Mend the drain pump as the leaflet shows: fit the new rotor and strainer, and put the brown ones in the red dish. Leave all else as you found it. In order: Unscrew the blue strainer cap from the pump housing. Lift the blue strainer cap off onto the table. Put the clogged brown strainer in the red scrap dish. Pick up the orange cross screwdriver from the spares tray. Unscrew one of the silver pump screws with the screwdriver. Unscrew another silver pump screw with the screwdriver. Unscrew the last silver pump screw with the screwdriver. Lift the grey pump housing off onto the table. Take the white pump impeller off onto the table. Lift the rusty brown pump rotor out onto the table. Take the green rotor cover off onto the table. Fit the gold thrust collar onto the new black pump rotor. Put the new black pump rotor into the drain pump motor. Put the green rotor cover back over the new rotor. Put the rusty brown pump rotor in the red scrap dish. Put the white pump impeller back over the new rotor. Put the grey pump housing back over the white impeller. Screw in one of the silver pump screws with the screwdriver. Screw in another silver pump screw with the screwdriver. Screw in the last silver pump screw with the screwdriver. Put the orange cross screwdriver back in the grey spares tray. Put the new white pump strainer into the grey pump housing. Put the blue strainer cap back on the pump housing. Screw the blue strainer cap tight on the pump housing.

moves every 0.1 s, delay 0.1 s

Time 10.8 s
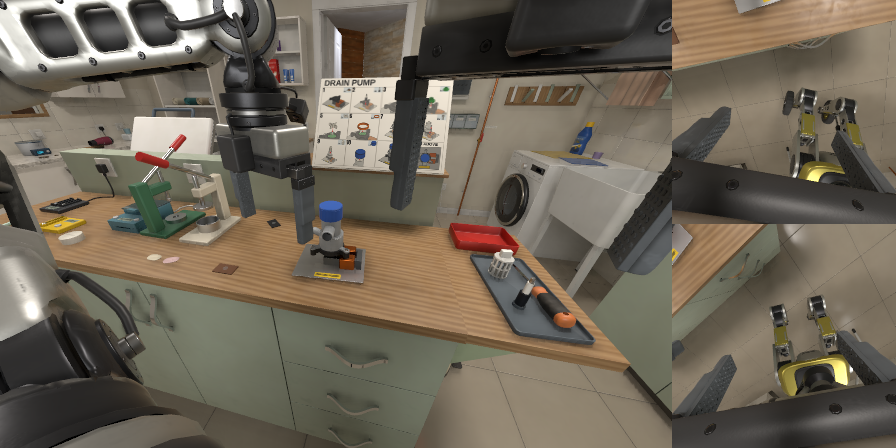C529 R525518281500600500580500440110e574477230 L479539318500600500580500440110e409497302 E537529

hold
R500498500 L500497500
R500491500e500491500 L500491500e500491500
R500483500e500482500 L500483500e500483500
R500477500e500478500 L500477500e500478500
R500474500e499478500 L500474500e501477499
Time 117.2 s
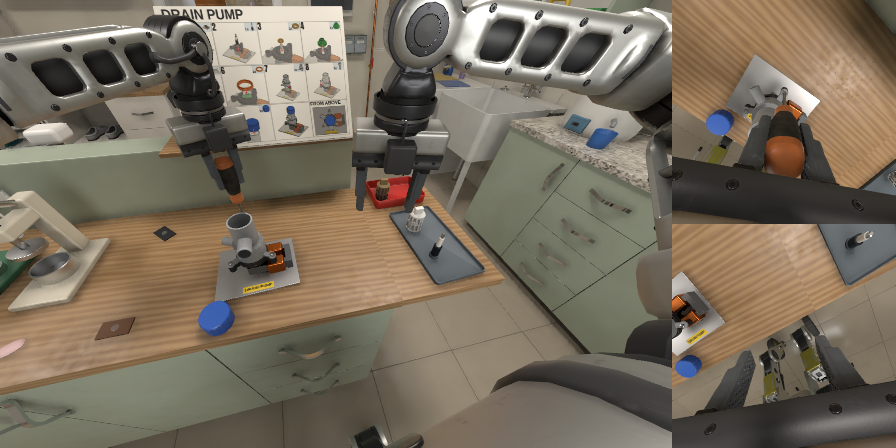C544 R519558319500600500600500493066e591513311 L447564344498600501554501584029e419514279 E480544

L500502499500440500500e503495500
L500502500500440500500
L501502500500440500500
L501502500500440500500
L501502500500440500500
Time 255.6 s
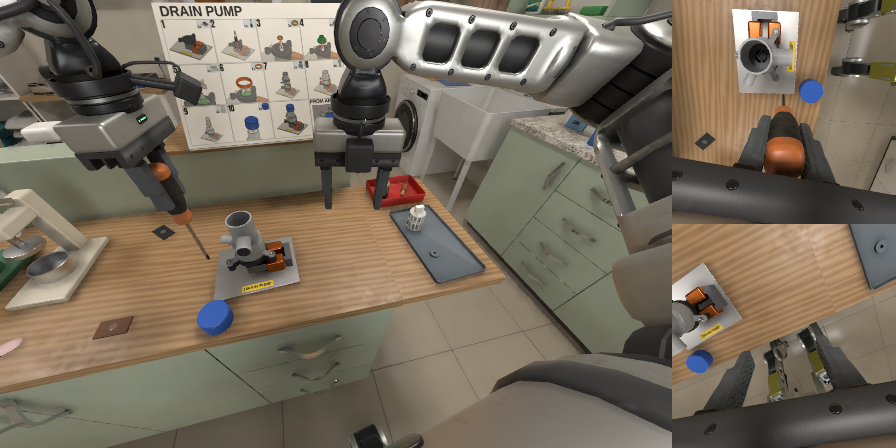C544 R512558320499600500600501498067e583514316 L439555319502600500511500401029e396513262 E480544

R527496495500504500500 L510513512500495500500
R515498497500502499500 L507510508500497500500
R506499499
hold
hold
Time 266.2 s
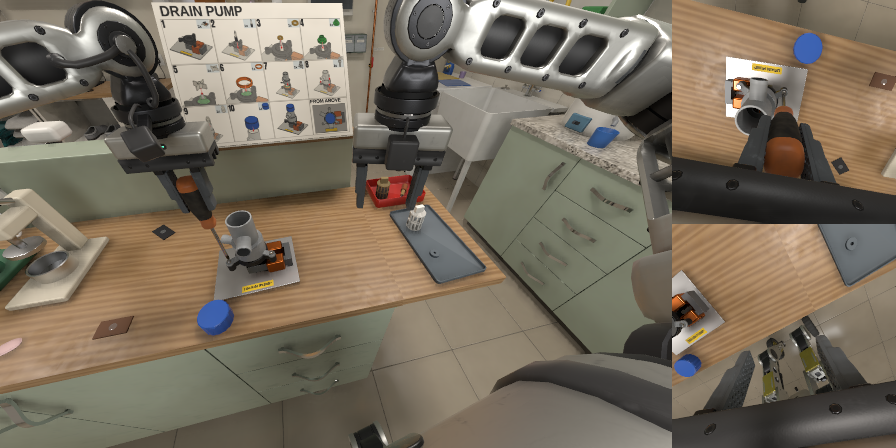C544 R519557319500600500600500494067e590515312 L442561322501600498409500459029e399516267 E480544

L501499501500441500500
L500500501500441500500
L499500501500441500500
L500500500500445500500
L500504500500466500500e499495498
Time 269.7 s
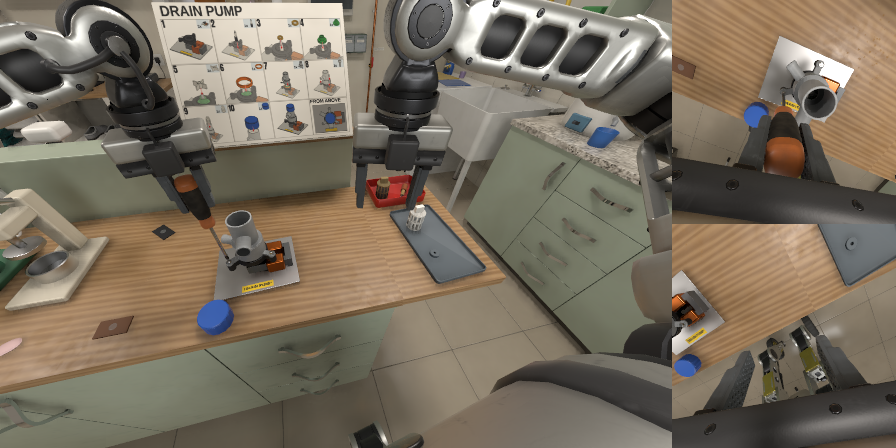C544 R519557319500600500600500494067e590515312 L442561323498600502579500561029e398520267 E480544

L500500499501441500500
L500500499500441499500
L500500499500441499500
L500500500500441500500
L501499500500441500500
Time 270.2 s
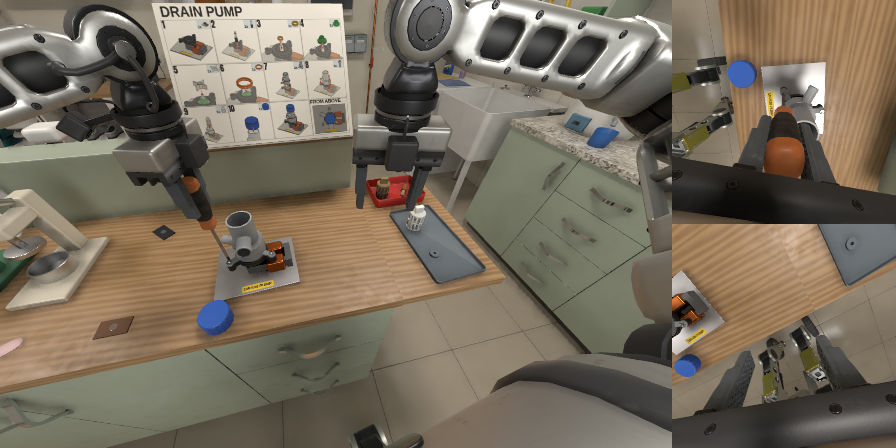C544 R520557319500600500600500494067e590515312 L442562322498600500469500595029e399519267 E480544

L501500500500441500500
L501500500500441500500e501493499
L500500500500441500500
L500499500500441500500
L500500500500441500500
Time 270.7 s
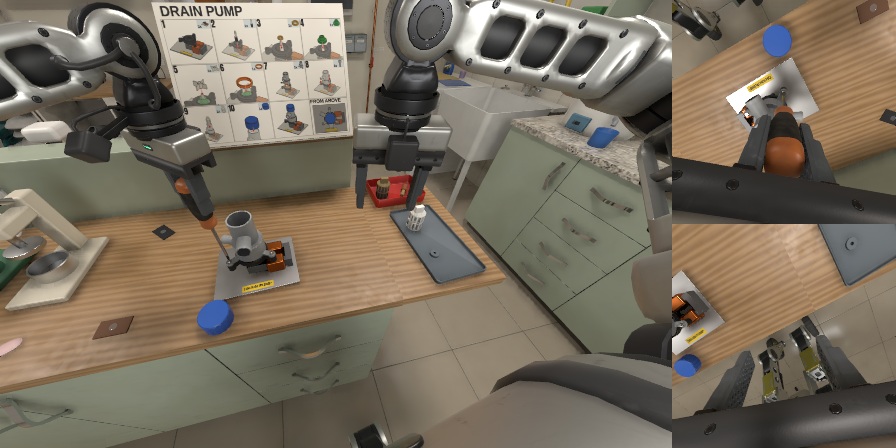C544 R520557319500600500600500494067e590515312 L442561322499600498403500525029e399517267 E480544

L501500500500441500500
L501499500500441500500
L501499501500441500500
L500500501500441500500
L500500501500441500500
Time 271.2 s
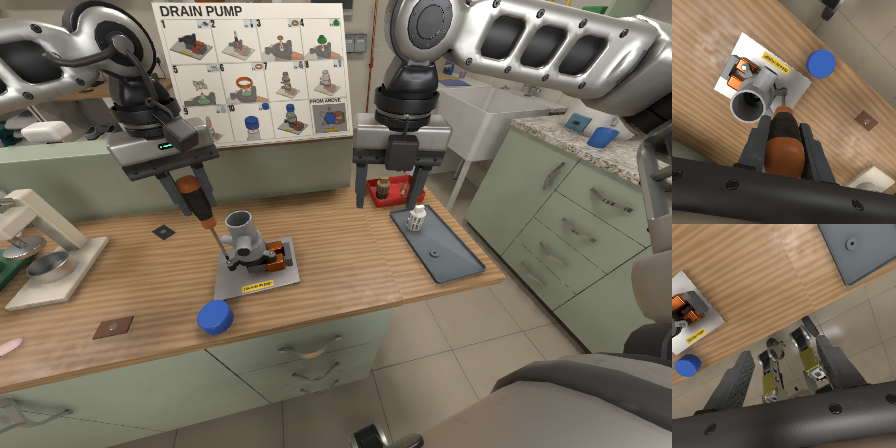C544 R519557319500600500600500494067e590515312 L443561323502600498436500424029e399515266 E480544

L500500500500441500500
L500500500500445500500
L500504501500466500500
L500507500500488500500
L500505500
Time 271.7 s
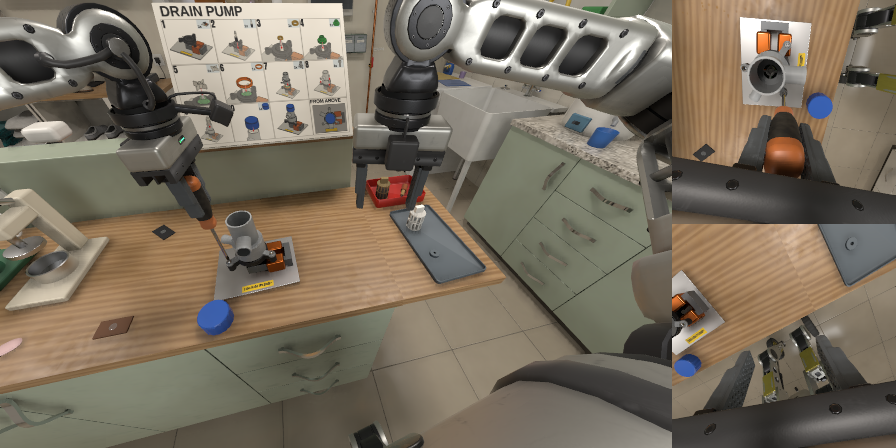C544 R519557319500600500600500494067e590515312 L443563323503600500516500401029e398514265 E480544

hold
hold
L500502500500525500500e501500501
L500502499500550500500
L500502499500559500500
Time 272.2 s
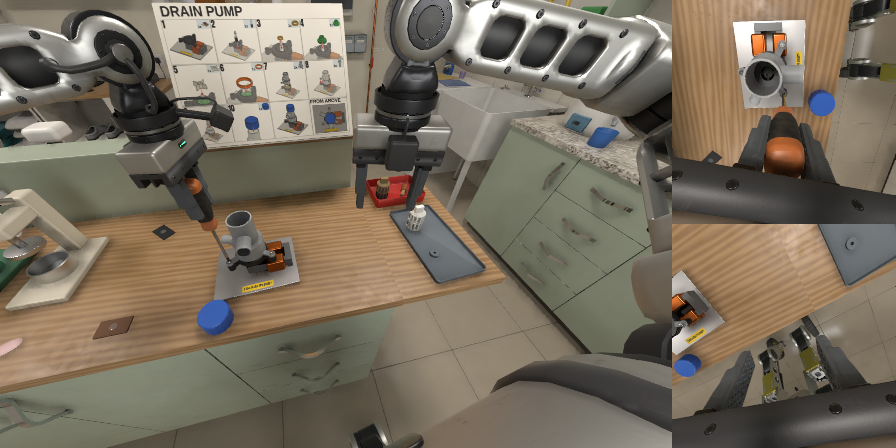C544 R519557319500600500600500494067e590515312 L443563323503600500481500402029e398514265 E480544

L500502500500560500500
L500502500500560500500
L500502500500560500500
L499502500500560500500
L499502500500560500500
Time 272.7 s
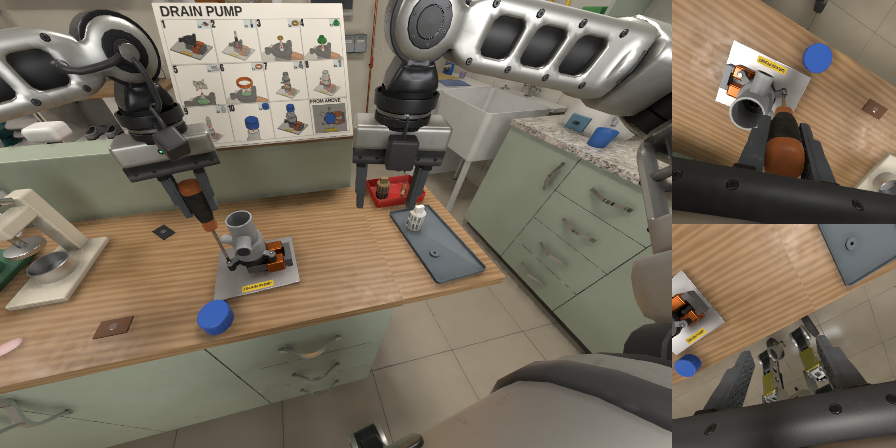C544 R519557319500600500600500494067e590515312 L443563322500600497404499474029e399517267 E480544

L499502500500560500500
L499502500501561500500
L499502500501561500500e498502499
L499502501500560500500
L499502501500560500500
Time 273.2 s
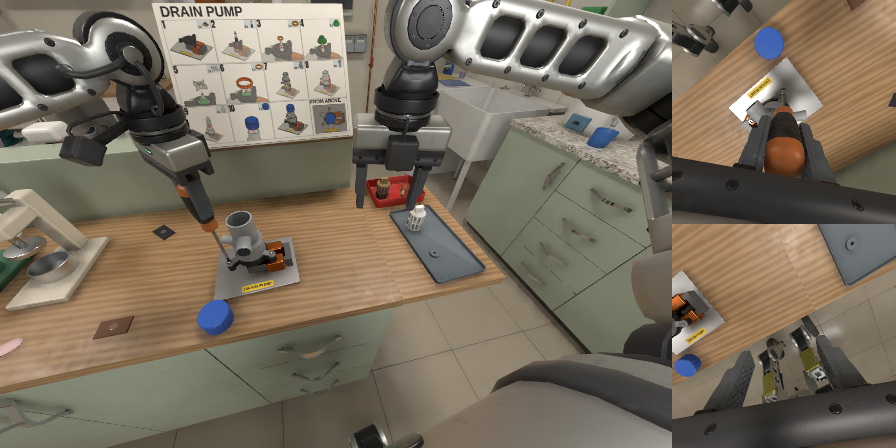C544 R519557319500600500600500494067e590515312 L442563322497600498434499576029e399519268 E480544

L500502501500560499500
L500502501500560499500
L500502501500560499500
L500502501500560499500
L500502501500560499500
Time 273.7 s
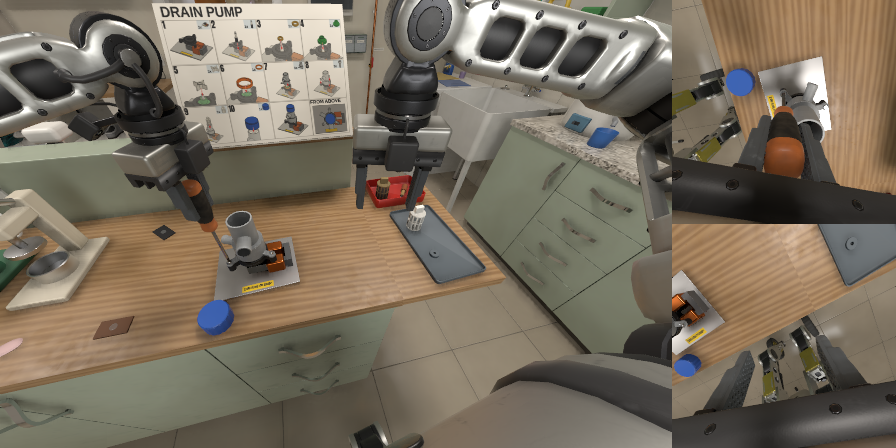C544 R519557319500600500600500494067e590515312 L442563323497600501539500592029e398521267 E480544

L501502501500560500500
L501502501500560500500
L501502501500560500500e498500498
L501501501499556499500
L501497500499536500500
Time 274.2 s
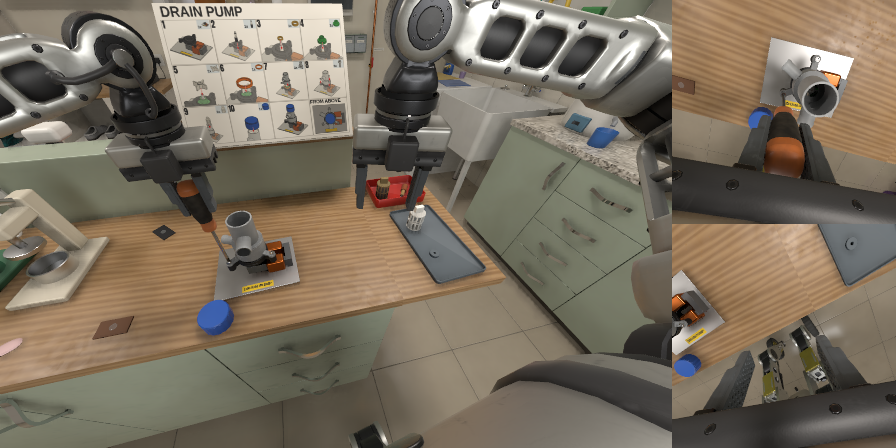C544 R520557319500600500600500494067e590515312 L442563323500600503600500508029e398521267 E480544

L501493499500509500500
L500493499500478500500
L499497500500453500500
L500501500500443500500
L500502499500441500500
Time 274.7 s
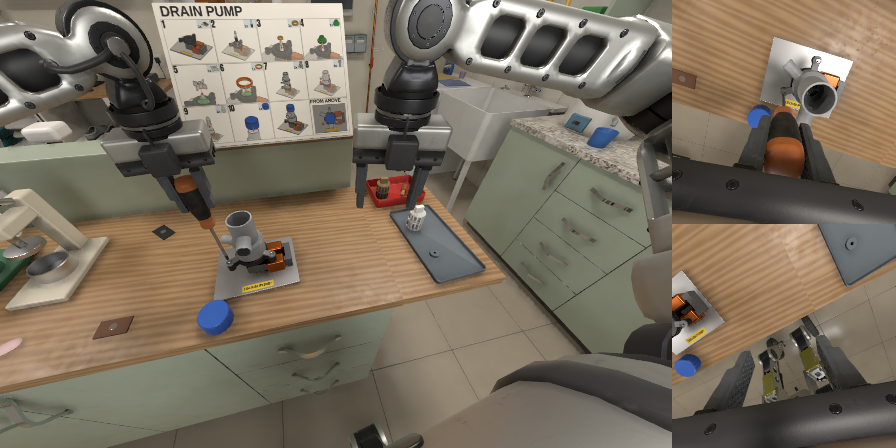C544 R520557319500600500600500494067e590515312 L442561323498600502585500552029e398520267 E480544

L500501499501441500500
L500500499501441500500
L500500500500441499500
L500500500500441499500
L500500499500441500500
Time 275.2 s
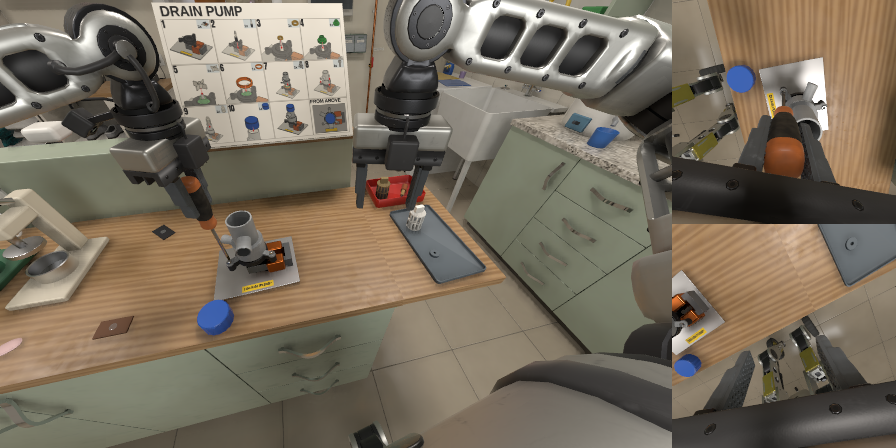C544 R519557319500600500600500494067e590515312 L442562322498600500480500598029e399519267 E480544

L501499499500441500500e501492499
L501499500500441500500
L500499500500441500500
L500500500500441500500
L500500500500441500500
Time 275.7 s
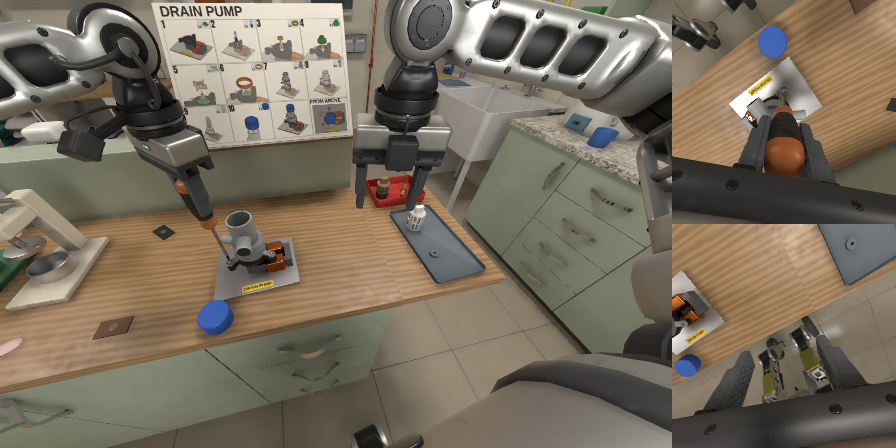C544 R519557319500600500600500494067e590515312 L442562322499600498403500524029e399516267 E480544

L501500500500441500500
L501500500500441500500
L501500501500441500500
L500500501500441500500
L500500501500441500500
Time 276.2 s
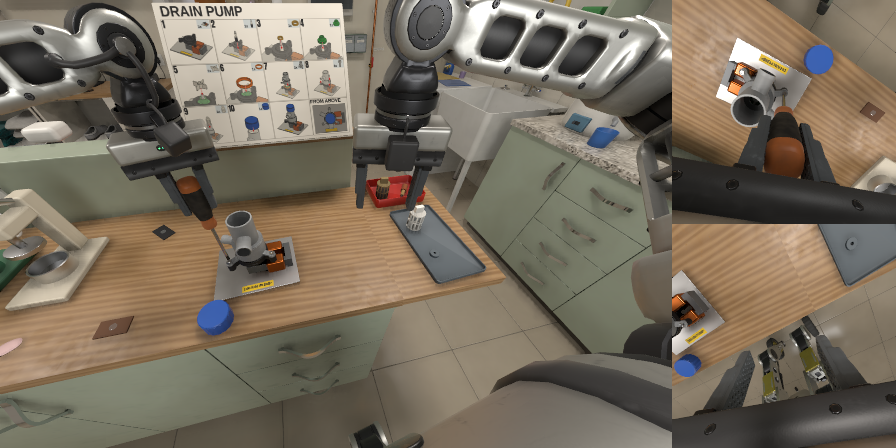C544 R520557319500600500600500494067e590515312 L443562323502600498427500431029e399515266 E480544

L500499500500441500500
L500499500500441500500
L500500501500445500500e500492497
L500504501500466500500
L500507500500492500500
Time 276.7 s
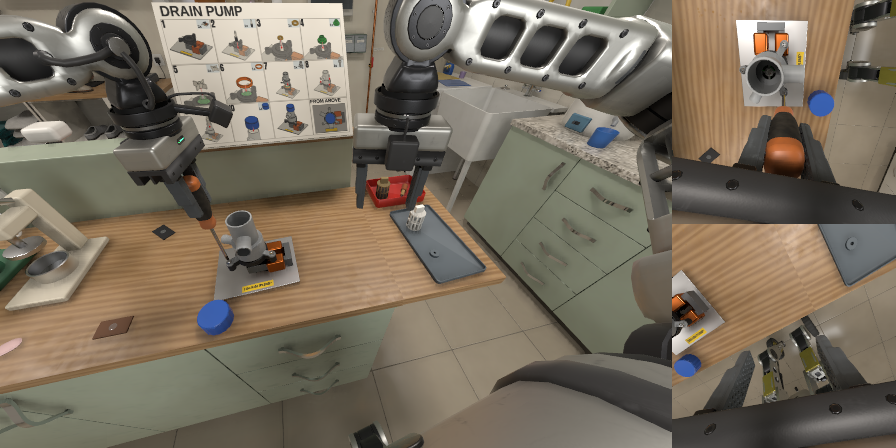C544 R520557319500600500600500494067e590515312 L443562323503600501515500401029e398512265 E480544

L500505499499523500500
L500502499500547500500
L500502499500557500500
L500502499500560500500
L500502500500560500500
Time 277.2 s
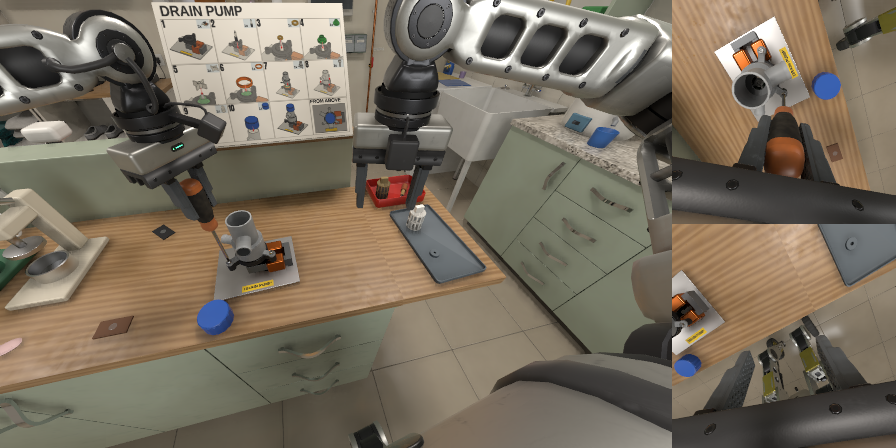C544 R519557319500600500600500494067e590515312 L443563323502600498440500420029e399515266 E480544

L499502500500560500500
L499502500500560500500
L499502500500560500500
L499502500500560500500e500500500
L499502500501560500500
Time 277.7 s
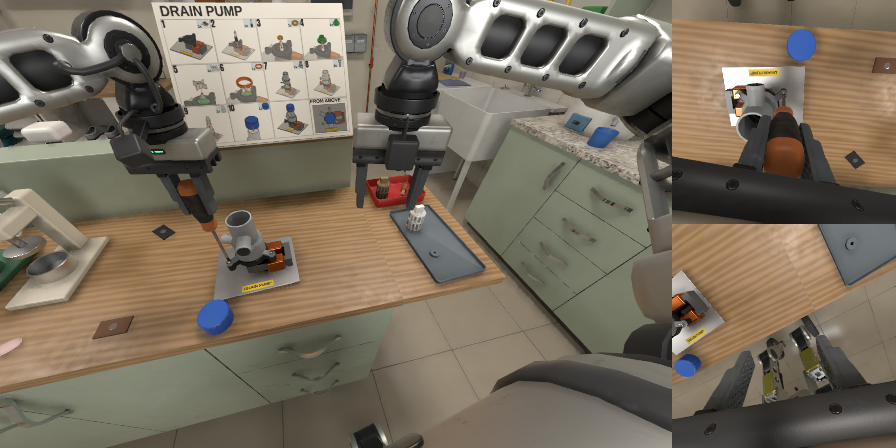C544 R519557319500600500600500494067e590515312 L442563322499600497404500529029e399517267 E480544

L500502500501560500500
L499502501500560500500
L499502501500560500500
L500502501500560499500
L500502501500561499500
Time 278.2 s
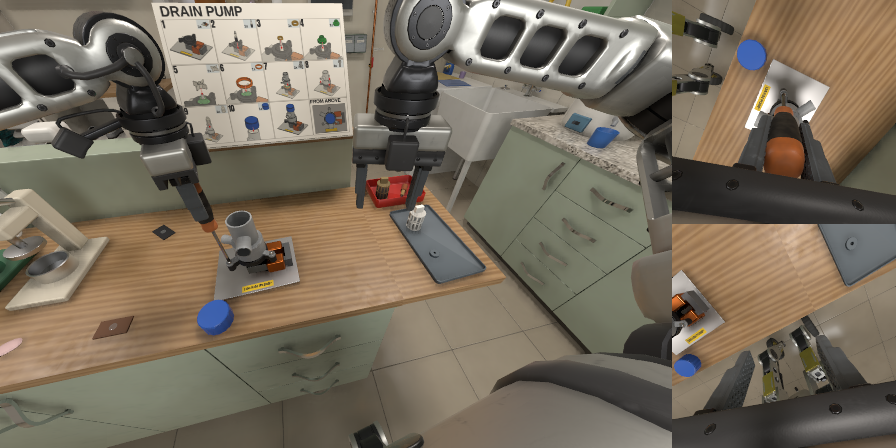C544 R520557319500600500600500494067e590515312 L442563322497600500484500599029e399519267 E480544

L500502501500561499500
L500502501500560499500
L500502501500560499500
L501502501500560499500
L501502501500560500500
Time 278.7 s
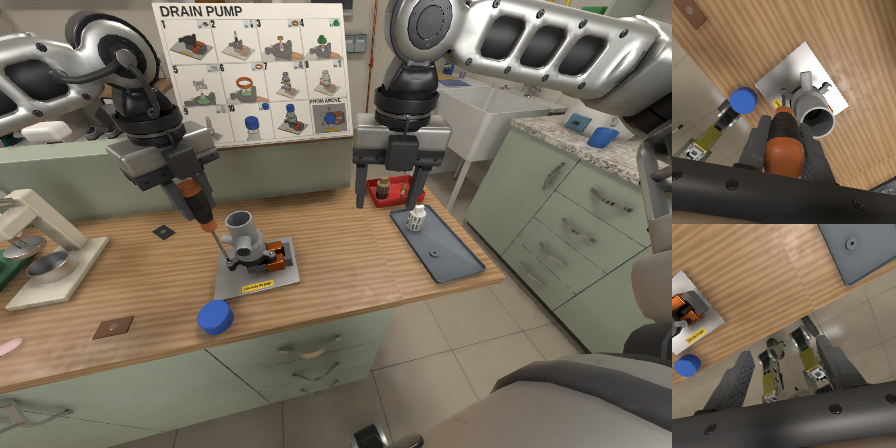C544 R520557319500600500600500494067e590515312 L442563323498600503575500566029e398521267 E480544

L501502501500560500500
L501502500499556500500
L501502500499536500500
hold
hold
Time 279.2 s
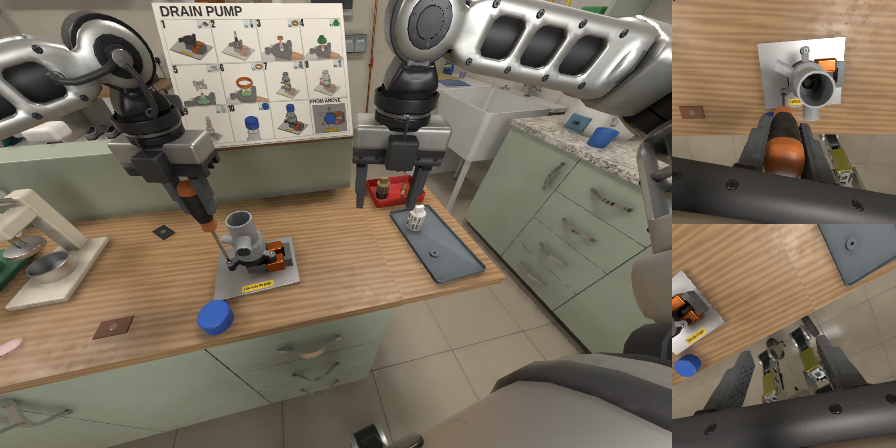C544 R520557319500600500600500494067e590515312 L442563323500600503600500496029e397522267 E480544

L500502500500501499500
hold
hold
L500497500
L500493500500496500500e501493500
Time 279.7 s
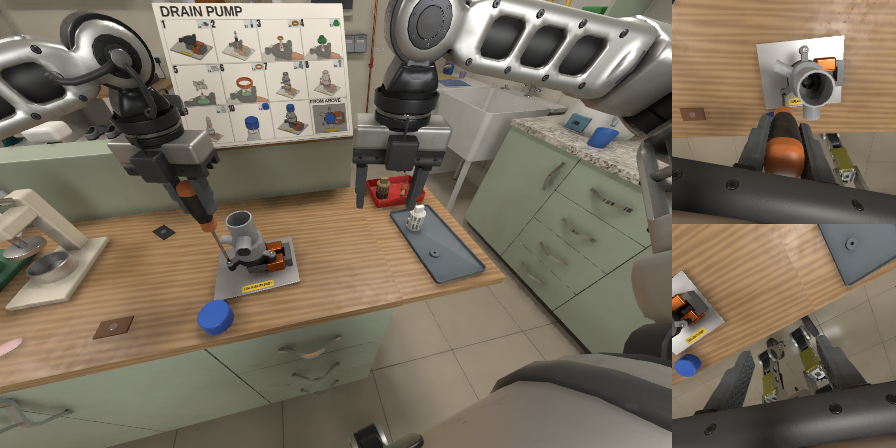C544 R520557319500600500600500494067e590515312 L442562323500600503600500497029e397522266 E480544

L500493500500475500500e501490499
L500497500500453500500e502495501
L500501500500444500500
L500502500500442499500
L500501499500441499500
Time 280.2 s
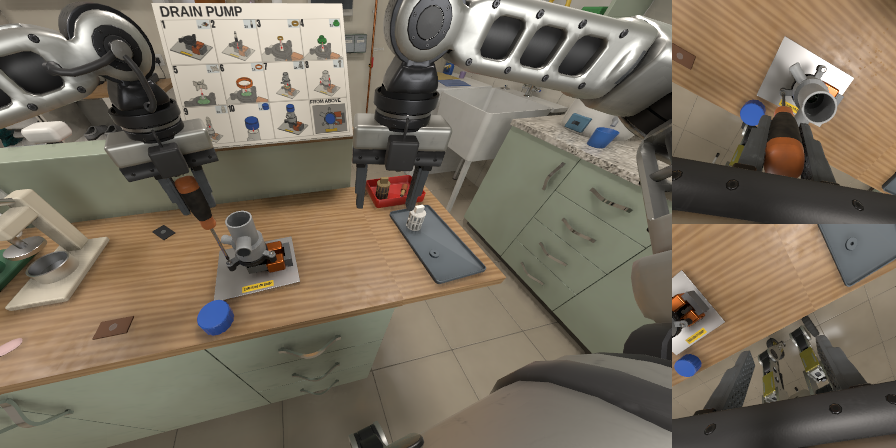C544 R519557319500600500600500494067e590515312 L442562323498600502572500569029e398520267 E480544

L500500499500441500500
L500500499500441500500
L500500499500441500500e502492500
L500500499500441500500
L501499500500441500500
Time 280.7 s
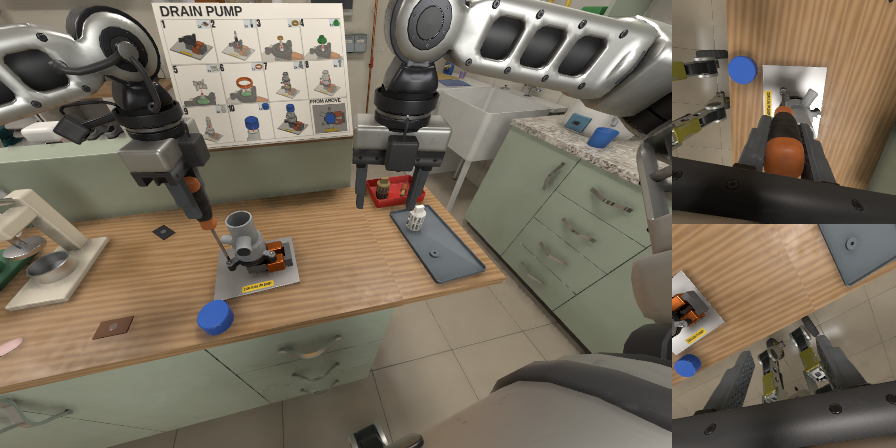C544 R520557319500600500600500494067e590515312 L442562322497600499459500591029e399517267 E480544

L501499500500441500500
L500500500500441500500
L500500500500441500500
L500500500500441500500
L501500500500441500500
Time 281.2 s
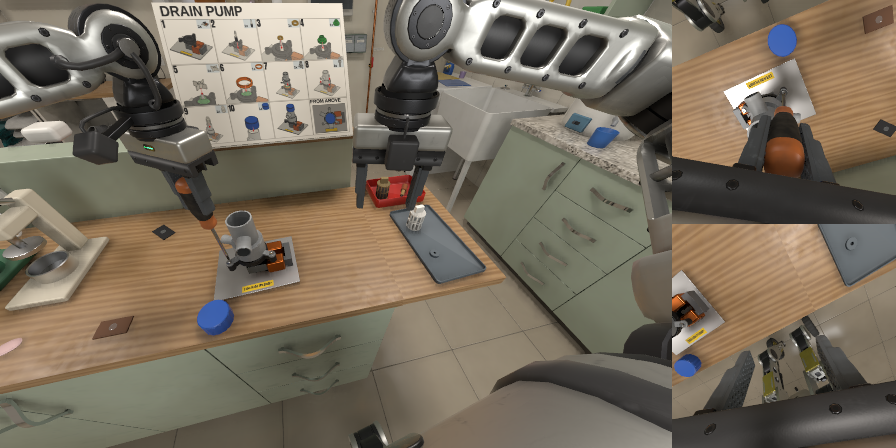C544 R520557319500600500600500494067e590515312 L442562323499600497401500514029e399516267 E480544

L501499500500440500500
L500499500500440500500
L500500500500441500500
L501500501500442500500
L500500501500441500500e500490497
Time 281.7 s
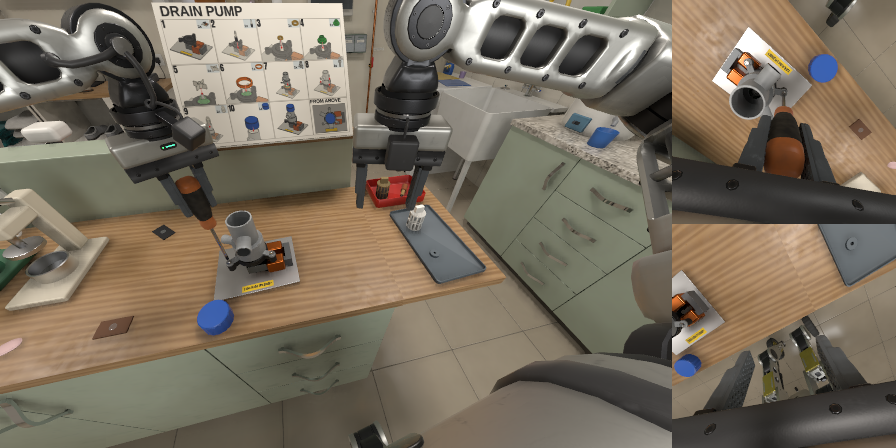C544 R520557319500600500600500494067e590515312 L443562323502600499454500411029e399514266 E480544

L500500501500441500500
L500500500500445500500
L500504500500466500500
L500507500499492500500
L500505500499522500500
